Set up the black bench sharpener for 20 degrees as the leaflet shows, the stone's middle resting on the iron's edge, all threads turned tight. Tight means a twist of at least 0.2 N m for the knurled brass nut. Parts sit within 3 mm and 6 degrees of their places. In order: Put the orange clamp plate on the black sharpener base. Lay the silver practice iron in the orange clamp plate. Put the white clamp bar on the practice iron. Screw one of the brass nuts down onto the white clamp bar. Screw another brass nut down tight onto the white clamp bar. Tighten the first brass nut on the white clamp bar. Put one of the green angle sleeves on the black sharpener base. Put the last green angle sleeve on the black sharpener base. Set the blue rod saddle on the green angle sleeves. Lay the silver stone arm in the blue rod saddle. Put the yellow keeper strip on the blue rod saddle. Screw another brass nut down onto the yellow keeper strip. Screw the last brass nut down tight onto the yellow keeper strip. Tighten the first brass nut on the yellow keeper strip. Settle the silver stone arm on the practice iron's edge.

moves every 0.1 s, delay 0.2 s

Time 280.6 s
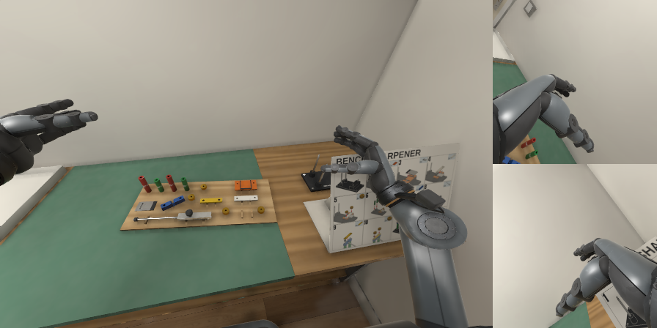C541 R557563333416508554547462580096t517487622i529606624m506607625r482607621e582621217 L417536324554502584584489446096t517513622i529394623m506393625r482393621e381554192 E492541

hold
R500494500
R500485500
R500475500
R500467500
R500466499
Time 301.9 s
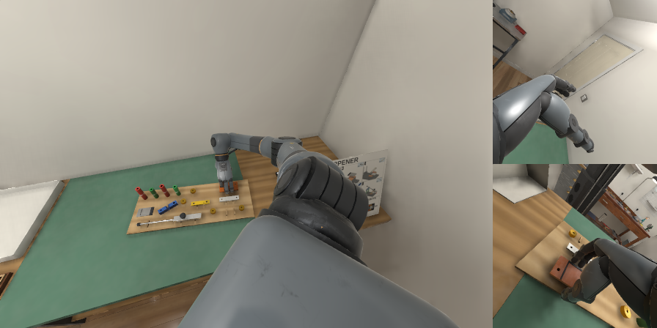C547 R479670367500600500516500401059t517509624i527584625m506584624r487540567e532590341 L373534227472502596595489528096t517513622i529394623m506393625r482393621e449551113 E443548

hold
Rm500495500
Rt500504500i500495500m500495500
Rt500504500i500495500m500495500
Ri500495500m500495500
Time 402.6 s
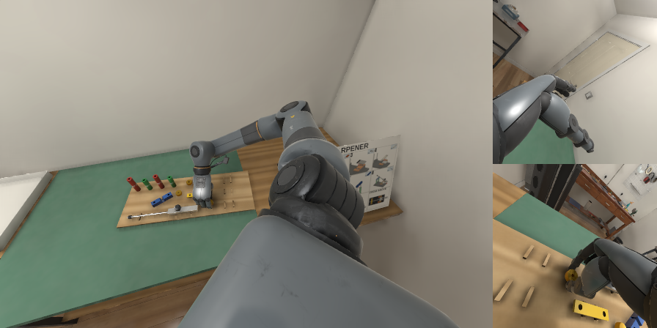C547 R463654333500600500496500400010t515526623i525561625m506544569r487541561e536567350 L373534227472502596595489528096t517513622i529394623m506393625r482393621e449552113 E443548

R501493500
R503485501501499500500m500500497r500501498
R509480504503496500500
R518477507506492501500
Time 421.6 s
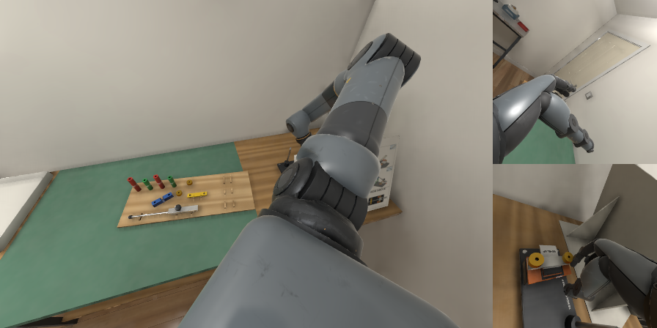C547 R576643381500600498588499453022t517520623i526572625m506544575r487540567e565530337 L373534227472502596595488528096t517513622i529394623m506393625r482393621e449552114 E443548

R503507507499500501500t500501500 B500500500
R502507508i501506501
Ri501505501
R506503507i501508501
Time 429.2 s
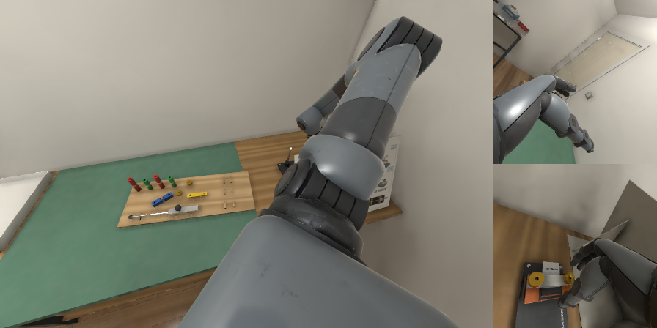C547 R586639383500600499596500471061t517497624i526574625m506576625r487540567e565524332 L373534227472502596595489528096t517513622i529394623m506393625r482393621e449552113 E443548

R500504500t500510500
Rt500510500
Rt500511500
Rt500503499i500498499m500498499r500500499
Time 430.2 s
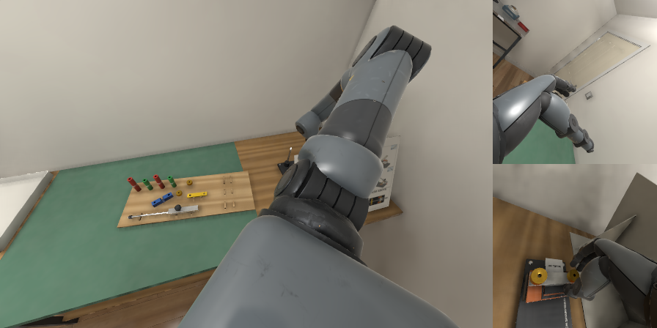C547 R586642382500600499596500471037t517519624i526573625m506573624r487540567e565526334 L373534227472502596595489528096t517513622i529394623m506393625r482393621e449552113 E443548

Rt500506500i499494500m500495500
Rt500505500i499494500m500494500
Rt500505500i499494500m500494500
Rt500505500i500496500m500494500
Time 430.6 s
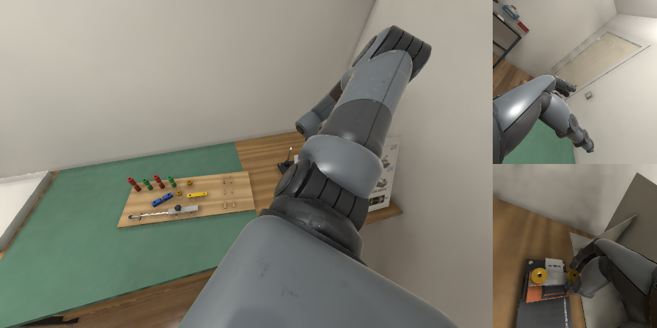C547 R586642383500600499596500471026t517525624i525567625m506569625r487540567e565526334 L373534227472502596595489528096t517513622i529394623m506393625r482393621e449552113 E443548

Rt500507498i500495498m500496498
Rt502523492i499488496m500490495r500501498
Rt504536484i499482493m500484492r500500497
Rt505539481i498479492m500481491r500500497
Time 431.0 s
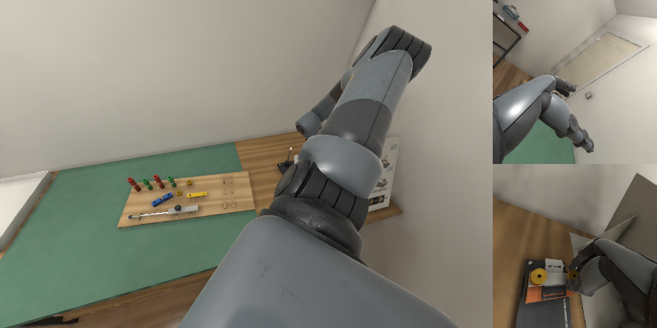C547 R586642383500600499596500471019t517528624i525563625m506564625r487540567e565526334 L373534227472502596595489528096t517513622i529394623m506393625r482393621e449552113 E443548

Rt505539481i498479491m500480490r500500497
Rr500500497
Rr500500497
Rr500500497
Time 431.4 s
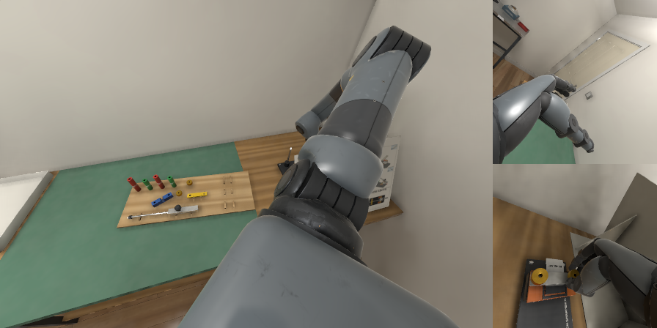C547 R586642383500600499596500471015t518531623i525562625m506564624r487540563e565526334 L373534227472502596595489528096t517513622i529394623m506393625r482393621e449552113 E443548

R500499499500501500500
R500499499500510500500r500501497
R500499499500520500500
R500499499500525500500
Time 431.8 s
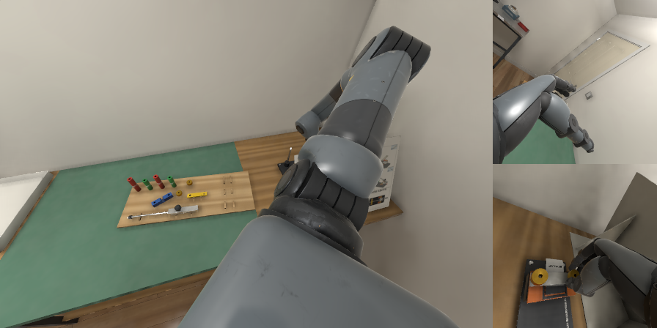C547 R586642383500600499595500469015t517531623i525561624m506564625r487540560e565526334 L373534227472502596595489528096t517513622i529394623m506393625r482393621e449552113 E443548

R500499499500524500500m500479490r500501499
R499499498500515500500
Ri499482493m500477489r500501499
hold
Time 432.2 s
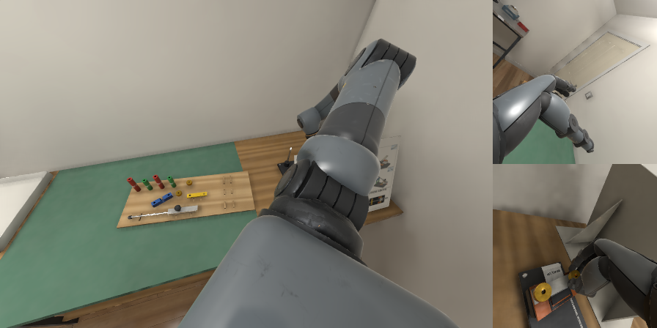C547 R586642383500600499580499440015t513531623i525560624m506565625r487542557e564531336 L373534227472502596595489528096t517513622i529394623m506393625r482393621e449552113 E443548

hold
R499499499500500500500t511538482r500501500
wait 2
Rt512538482
R500499500500500500500
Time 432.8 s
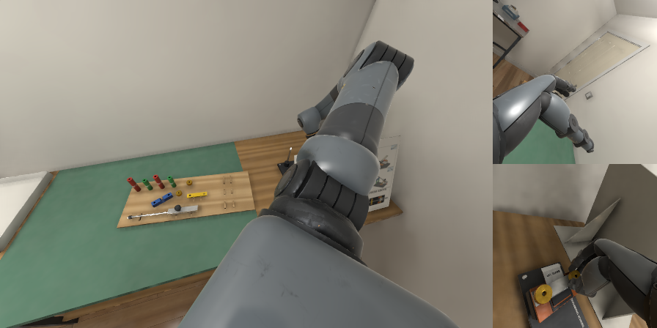C547 R586642383500600499579499439015t513531623i525559624m506565625r486543557e564532337 L373534227472502596595489528096t517513622i529394623m506393625r482393621e449552113 E443548

hold
R499499499
hold
R500500500500500500500
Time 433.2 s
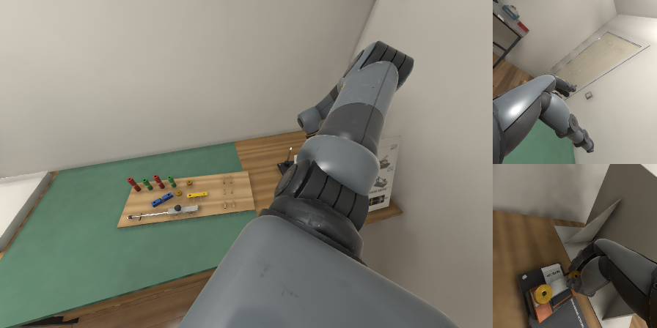C547 R587642383500600499579499439015t516531623i525559624m506565625r486543557e564532337 L373534227472502596595489528096t517513622i529394623m506393625r482393621e449552113 E443548

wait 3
Rt507532487i499487495m500481492
Rt503513496i500495498m500493497
Rt500499500i500501500m500501500
Rt500499500i500501500
Rt500499500i500501500m500501500
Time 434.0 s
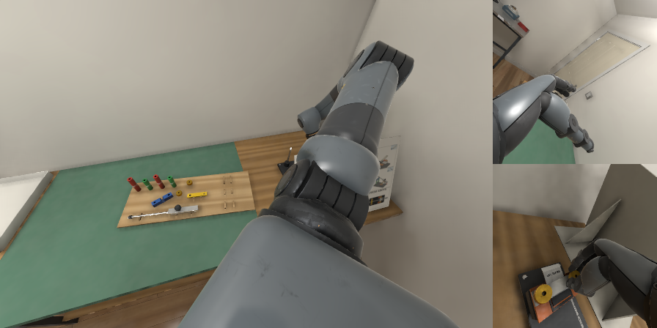C547 R587642383501600499580499440015t516530623i525559624m506565625r486543557e564532337 L373534227472502596595489528096t517513622i529394623m506393625r482393621e449552113 E443548

Rt500498500i500502500m500502500
Rt501495500i501506500m500504500r500500501
Rt501490500i501513500m500510499r500499505
Ri501514500
Ri501508500m500504500r500499505
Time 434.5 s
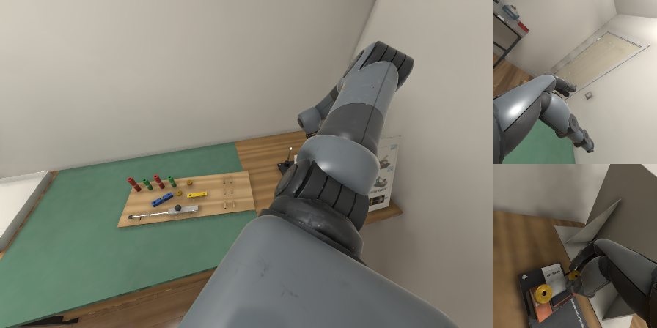C547 R587642383500600499579499439023t516527624i525563624m506569625r486543557e564532337 L373534227472502596595489528096t517513622i529394623m506393625r482393621e449552113 E443548

Rt500498500r500499505
Rr500499504
Rm500499500r500499503
hold
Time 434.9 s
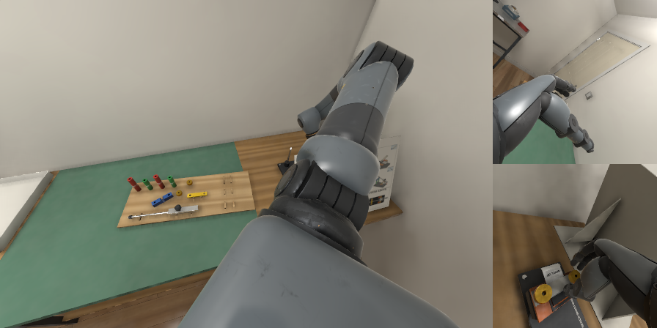C547 R587642383500600499579499439041t517518624i526575624m506576625r487542563e564532337 L373534227472502596595489528096t517513622i529394623m506393625r482393621e449552113 E443548

hold
R498499498501502500500
R497498496501504500500
R497499497
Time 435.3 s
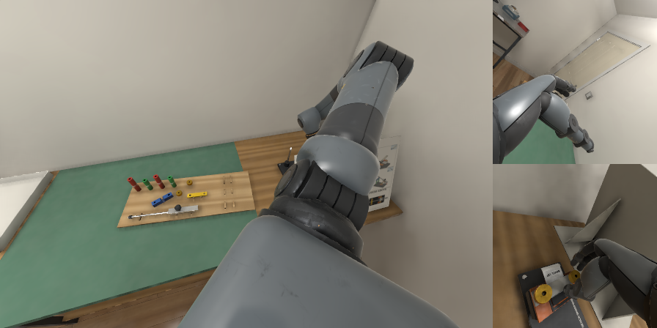C547 R587642383501600499579499439041t517518624i526575624m506575625r487541566e564532337 L373534227472502596595489528096t517513622i529394623m506393625r482393621e449552113 E443548

R499499498500501501500
hold
R500500500
hold
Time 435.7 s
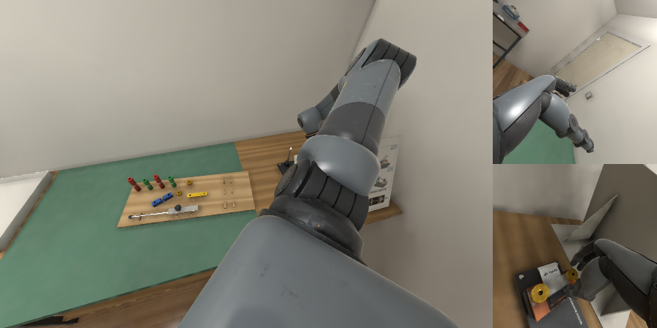C547 R586642382500600500577500436041t517518624i526575624m506575625r487541566e565531336 L373534227472502596595489528096t517513622i529394623m506393625r482393621e449552113 E443548

hold
R501500501
R502500501500499499500
R501500501500498499500
R500500501
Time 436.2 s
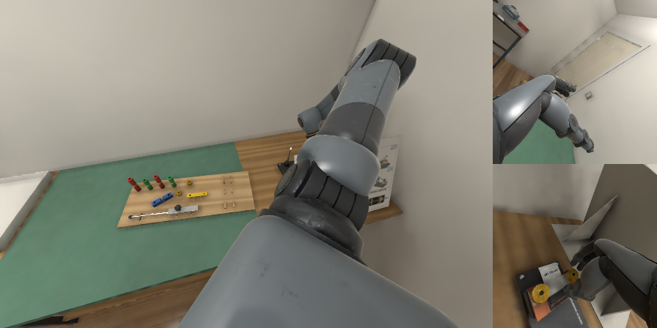C547 R586642382500600500577500436041t517518624i526575624m506575625r487541566e565531336 L373534227472502596595489528096t517513622i529394623m506393625r482393621e449552113 E443548

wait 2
Rt500503500i500498500m500497500
Rt500505500i500496500m500494500
Rt500505500i500496500
Rt500505500i500496500m500494500
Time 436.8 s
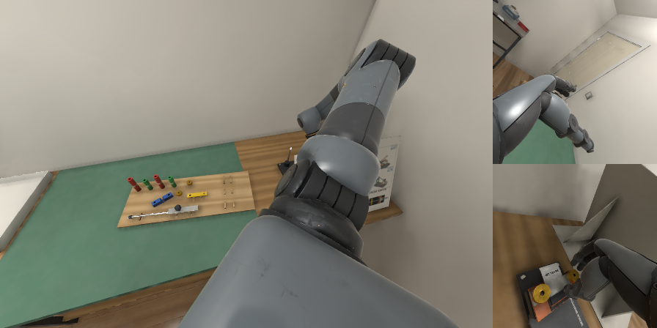C547 R586642383501600500578500438040t517518624i526575624m506575625r487541566e565531337 L373534227472502596595489528096t517513622i529394623m506393625r482393621e449552113 E443548

Rt500504500i500496500m500494500
Rt500504500i500496500m500494500
Rt500504500i500496500m500494500
Rt500504500i500496500m500500499
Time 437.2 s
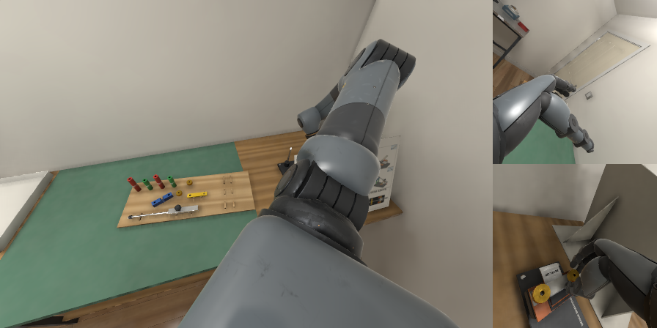C547 R586642383501600500578500438028t517524624i526570624m506567625r487541566e565531337 L373534227472502596595489528096t517513622i529394623m506393625r482393621e449552113 E443548

Rt500504500i500496500
Rt500500499i500496500
Rt500499500i500498500
Rt501515496i500494498m500492498r500500499
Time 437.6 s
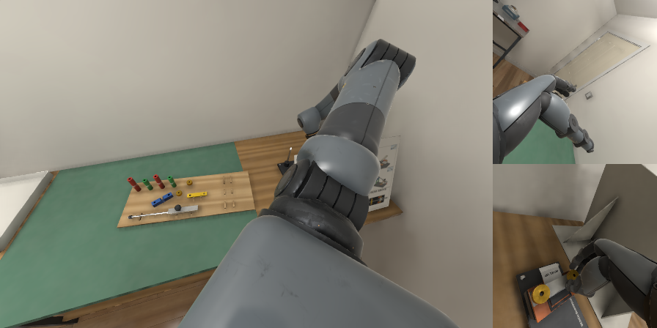C547 R586642383500600500578500438021t517528624i525565625m506566625r487541566e564531337 L373534227472502596595489528096t517513622i529394623m506393625r482393621e449552113 E443548

Rt503530489i499486495m500485494r500500497
Rt505540481i498481492m500481491
Rt505538482r500500497
Ri498481492m500481491r500500497
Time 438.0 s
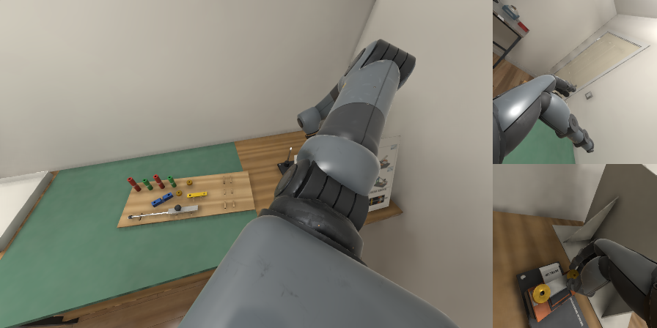C547 R586642383500600500578500438017t516531623i525563624m506564624r487541564e564531337 L373534227472502596595489528096t517513622i529394623m506393625r482393621e449552113 E443548

hold
Rt506537482r500500497
hold
R500500500500502500500r500501497
R500500500500510500500
